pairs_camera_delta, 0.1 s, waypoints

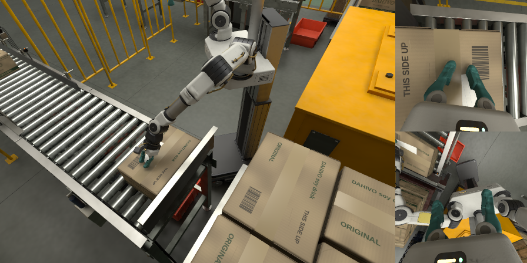R -109 -524 838, 5 63 78, -19 -76 63, 72. L -235 136 943, -40 82 40, -66 -57 50, 20. Camera 1836, -5 -63 -77

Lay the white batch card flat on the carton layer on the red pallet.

R: position x=+0 y=-1 z=+1 rotation rx=+0.0 ry=+0.0 rz=+0.0 | L: position x=+6 y=-5 z=+9 rotation rx=-0.2 ry=-0.1 rz=+0.1
